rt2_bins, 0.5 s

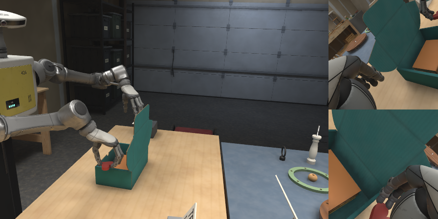R 628 -153 128, 0 0 -100, 94 35 0, 38, tips 14 24 134, 26 78 136, 7 79 136, -12 71 131. L 581 254 202, 7 -5 -100, -82 57 -9, 104, tips 9 10 133, 25 -112 135, 7 -112 135, -11 -113 131. Base. Camera 996 -939 601, -18 94 -29, 98 20 4

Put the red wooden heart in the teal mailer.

0 129 221 131 128 128 98 199 128 129 128 128 129 128 128 128 128 128 128 128 128 128 128 128 128 128 0 128 128 128 128 128 128 128 128 128 128 128 128 128 128 128
